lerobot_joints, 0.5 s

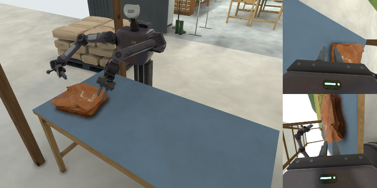R joints 34 83 -74 60 36 88 -2, 440 -491 115, 36 90 -24, -9 -22 -97, 15. L joints 119 20 -124 73 -45 27 -18, 673 62 230, 33 -33 -88, 7 -93 37, 25. Torso joints 681. Base. Camera 1504 756 962, -74 -36 -57, -43 90 -1
{"right_j1.pos": 33.7, "right_j2.pos": 83.1, "right_j3.pos": -74.4, "right_j4.pos": 59.9, "right_j5.pos": 36.0, "right_j6.pos": 87.8, "right_j7.pos": -2.3, "right_grip.pos": 14, "left_j1.pos": 119.4, "left_j2.pos": 19.7, "left_j3.pos": -124.0, "left_j4.pos": 72.6, "left_j5.pos": -44.8, "left_j6.pos": 27.1, "left_j7.pos": -17.6, "left_grip.pos": 23, "t1.pos": 681.2, "forward.pos": 0.0, "left.pos": 0.0, "turn_left.pos": 0.0}

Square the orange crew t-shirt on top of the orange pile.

{"right_j1.pos": 39.0, "right_j2.pos": 72.8, "right_j3.pos": -75.8, "right_j4.pos": 48.0, "right_j5.pos": 32.9, "right_j6.pos": 93.3, "right_j7.pos": -3.8, "right_grip.pos": 34, "left_j1.pos": 119.4, "left_j2.pos": 19.8, "left_j3.pos": -124.0, "left_j4.pos": 72.6, "left_j5.pos": -44.8, "left_j6.pos": 27.1, "left_j7.pos": -17.6, "left_grip.pos": 23, "t1.pos": 681.2, "forward.pos": 0.0, "left.pos": 0.1, "turn_left.pos": 0.0}
